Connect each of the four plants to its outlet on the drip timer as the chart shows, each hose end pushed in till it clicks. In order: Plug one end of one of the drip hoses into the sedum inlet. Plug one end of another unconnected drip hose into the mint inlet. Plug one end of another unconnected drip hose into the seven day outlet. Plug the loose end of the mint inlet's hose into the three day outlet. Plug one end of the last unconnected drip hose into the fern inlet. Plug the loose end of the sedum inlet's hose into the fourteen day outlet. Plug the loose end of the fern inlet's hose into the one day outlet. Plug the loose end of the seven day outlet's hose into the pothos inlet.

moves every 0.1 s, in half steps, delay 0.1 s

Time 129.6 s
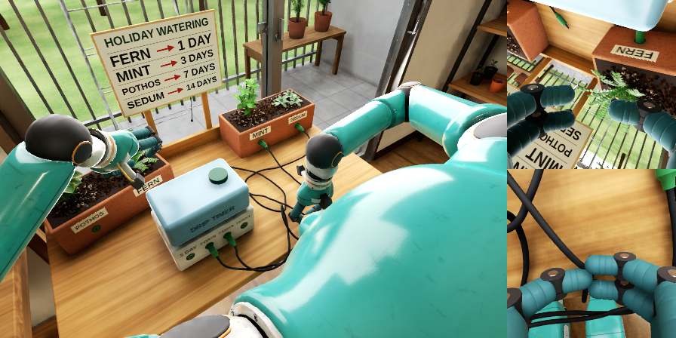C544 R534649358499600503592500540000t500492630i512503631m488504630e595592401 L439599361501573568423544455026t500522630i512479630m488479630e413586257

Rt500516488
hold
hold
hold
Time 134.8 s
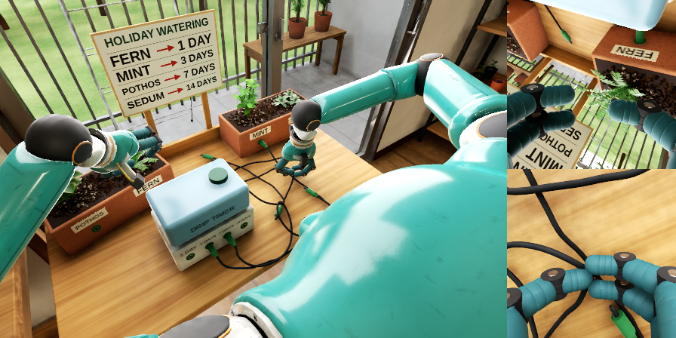C544 R528646398496598520598500522000t500492630i512503631m488504630e601576404 L439599361501573568423544455026t500522630i512479630m488479630e413586257

R519484550500530500500
R523468561500530500500
R520452554500524500500
R511434525496514499500
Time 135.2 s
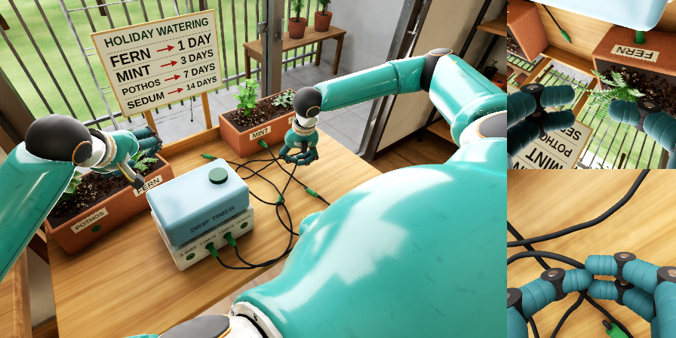C544 R531641408499598520600500503000t500492630i512503631m488504630e605573404 L439599361501573568423544455026t500522630i512479630m488479630e413586257

R502420492492504500500
R498416463487496501500
R497420442484492500500
R498434428482490500500
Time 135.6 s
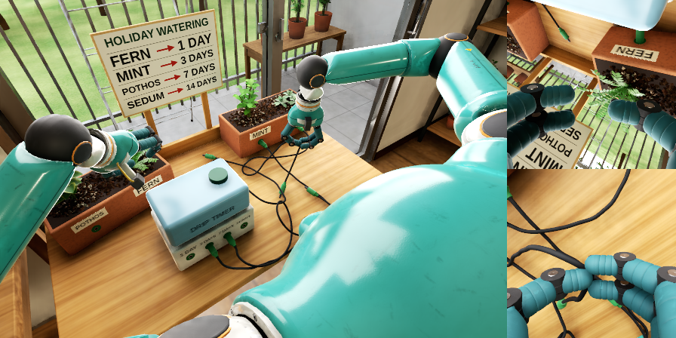C544 R532625404499599514600501501000t500492630i512503631m488504630e607565403 L439599361501573568423544455026t500522630i512479630m488479630e413586257

R501448424482488498500e496472499
R504466429484488498500
R507482436488490499500
R507494452494492499500
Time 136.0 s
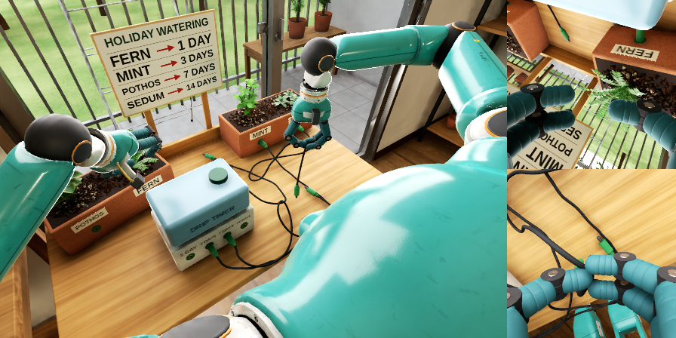C544 R533615388500600502600500510000t500492630i512503631m488504630e606560403 L439599361501573568423544455026t500522630i512479630m488479630e413586257

R505498470498494500500
R501500486m500487492
hold
hold
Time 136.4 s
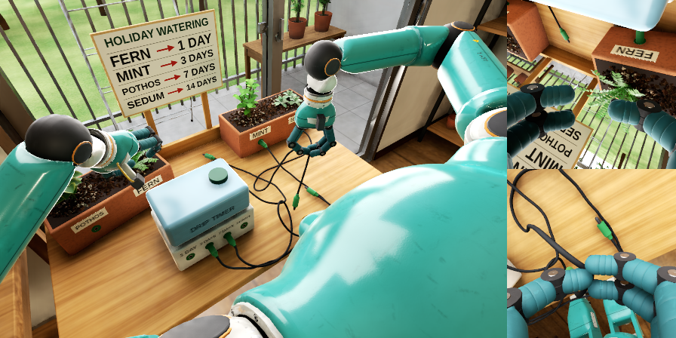C544 R534615382500600500599500513000t500492630i512503631m488504630e606560403 L439599361501573568423544455026t500522630i512479630m488479630e413586257

R500500500
hold
hold
hold
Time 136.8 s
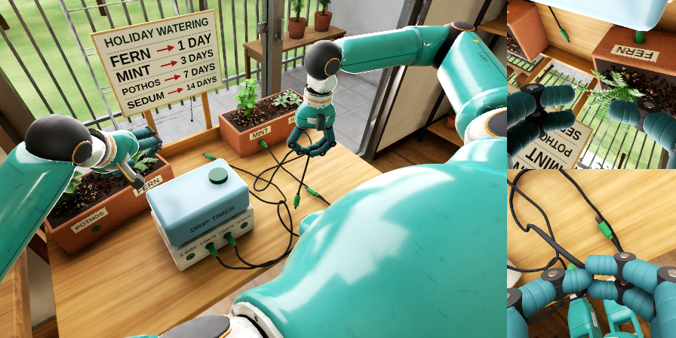C544 R534615382500600500599500513000t500492630i512503631m488504630e606560403 L439599361501573568423544455026t500522630i512479630m488479630e413586257

hold
hold
hold
R523502489
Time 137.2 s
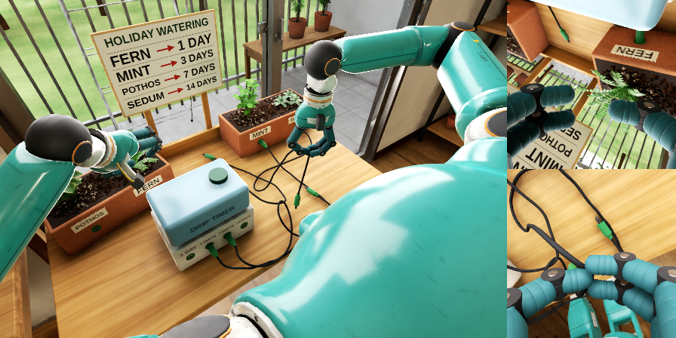C544 R534615382500600500599500513000t500492630i512503631m488504630e606560403 L439599361501573568423544455026t500522630i512479630m488479630e413586257

R544504479
R551510477
R543520481
R521526499498502500500
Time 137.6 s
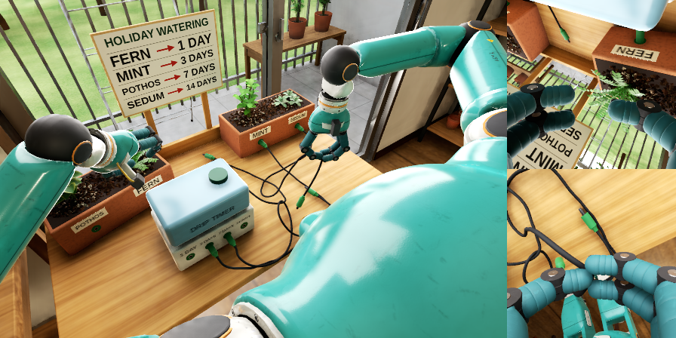C544 R543616378500600500599500513000t500492630i512503631m488504630e613559402 L439599361501573568423544455026t500522630i512479630m488479630e413586257

R498528518498504500500
R483528537500506500500
R476530550500510500500
R473544562500514500500
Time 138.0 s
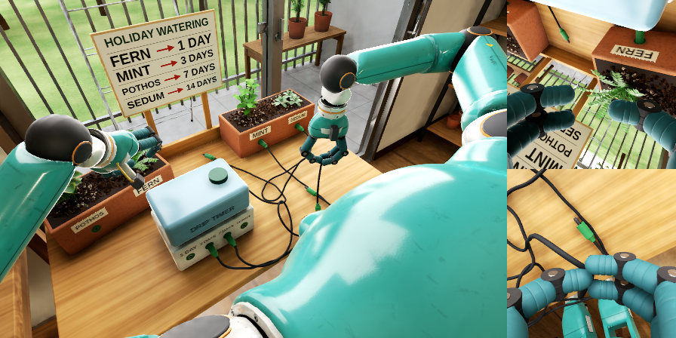C544 R542622384500600500600500509000t500492630i512503631m488504630e615562401 L439599361501573568423544454026t500522630i512479630m488479630e413586257

R474562568502516500500
R477574564502516500500e480534506
R479580555502514500500e476536505
R483580539502512500500
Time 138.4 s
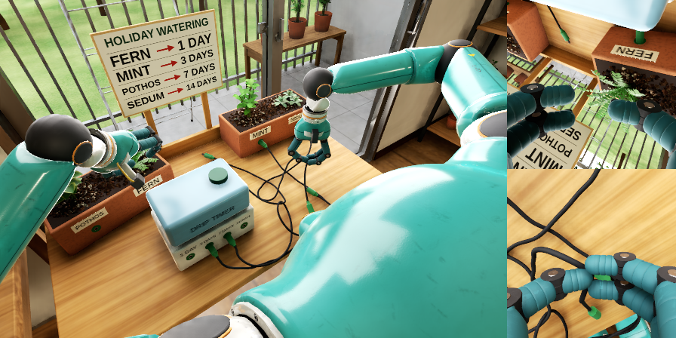C544 R536636397500600499600500498000t500492630i512503631m488504630e611568402 L439599361501573568423544454026t500522630i512479630m488479630e413586257

R490572526502510500500
R497544514
hold
hold
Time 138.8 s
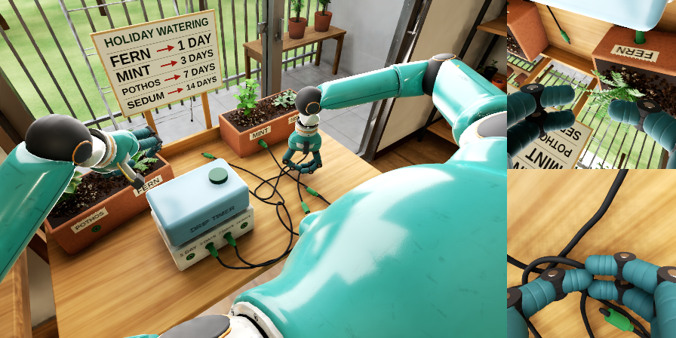C544 R534648402500600500600500492000t500492630i512503631m488504630e607576403 L439599361501573568423544455026t500522630i512479630m488479630e413586257

hold
hold
hold
R525504500500508500500
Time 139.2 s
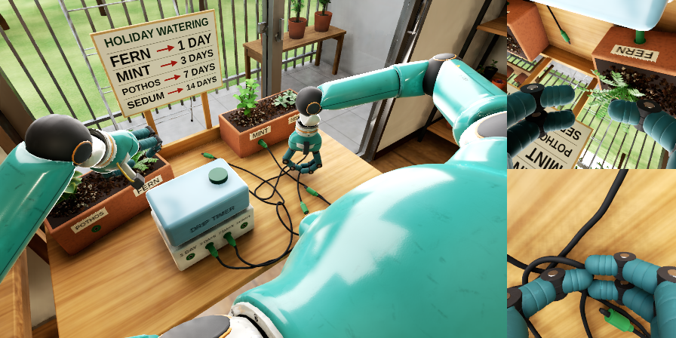C544 R534648402500600500600500493000t500492630i512503631m488504630e608576403 L439599361501573568423544455026t500522630i512479630m488479630e413586257

R545508500500512500500
R537506500500508500500
hold
hold
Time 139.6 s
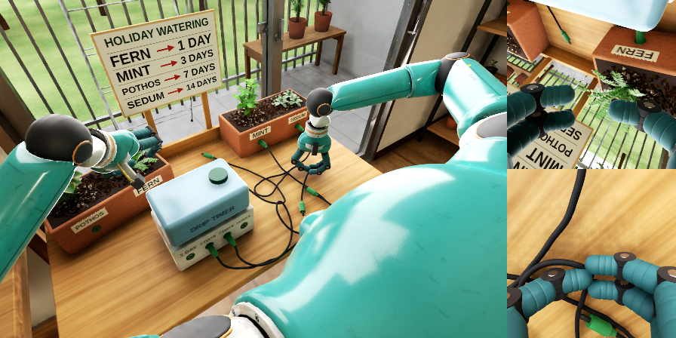C544 R541649402500600500599500487000t500492630i512503631m488504630e613575401 L439599361501573568423544455026t500522630i512479630m488479630e413586257

hold
hold
hold
Rt500515489i500489492m500488493
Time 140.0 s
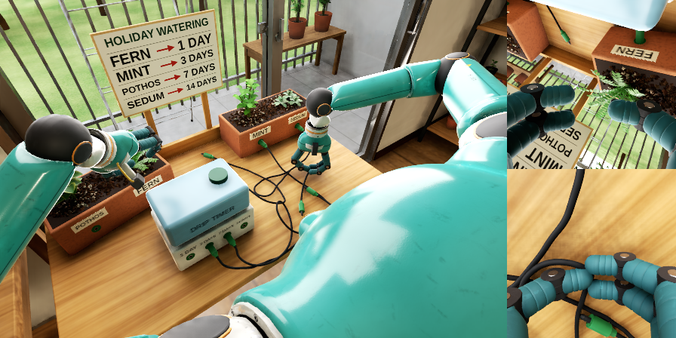C544 R540649402500600500599500487000t500492630i512503631m488504630e614575401 L439599361501573568423544455026t500522630i512479630m488479630e413586257

Rt500506494i500498496m500498496
Rt500493498i500511499m500510499
Rt500486501i500516500m500516500
Rt500483502i500519501m500517501
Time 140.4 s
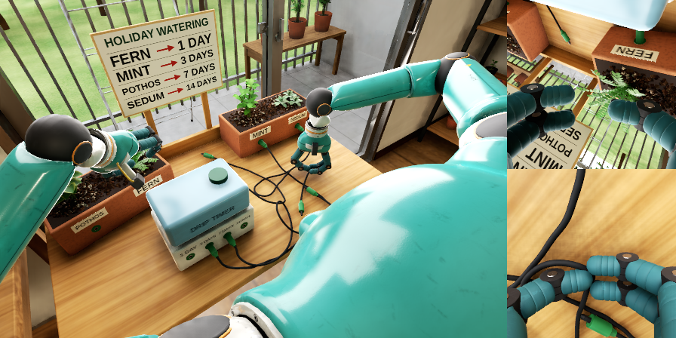C544 R540649402500600500599500487000t500490628i512507629m488508629e614575401 L439599361501573568423544455026t500522630i512479630m488479630e413586257

Ri500513501m500513502
Rt500496500i500505500m500505501
hold
Rt500502499i500499500m500499500
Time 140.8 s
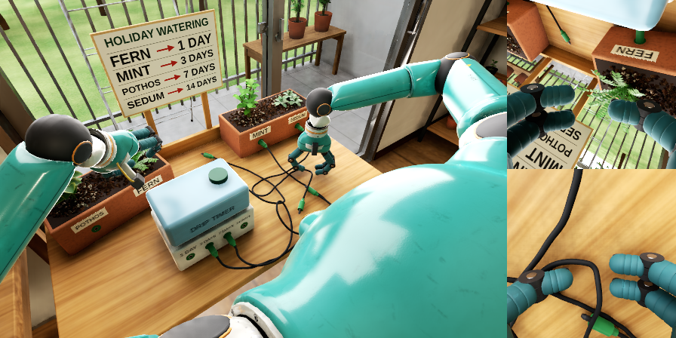C544 R540649402500600500599500487029t500476630i512522630m488522631e614575401 L439599361501573568423544455026t500522630i512479630m488479630e413586257

Rt500501500
hold
hold
hold
hold
